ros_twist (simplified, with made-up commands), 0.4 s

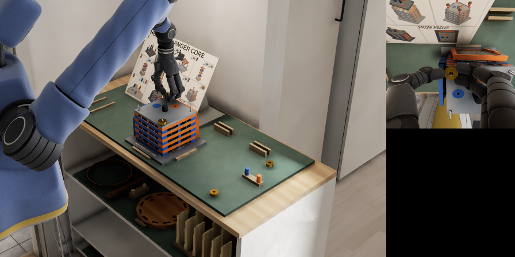R 666 174 159, 1 1 -100, 21 -98 -1, 19, tips 0 -23 158, 15 18 160, -15 18 160. Camera -184 -1652 1247, 40 75 -52, 89 -46 0

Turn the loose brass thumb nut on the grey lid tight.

twist: {linear: {x: 0.001, y: 0.000, z: 0.000}, angular: {x: 0.01, y: 0.01, z: -1.93}}
gripper: {position: 0.004}
thumb: {thumb_x: 0.000, thumb_y: 0.000, thumb_z: 0.000}
index: {index_x: 0.000, index_y: 0.000, index_z: 0.000}
middle: {middle_x: 0.000, middle_y: -0.003, middle_z: -0.002}
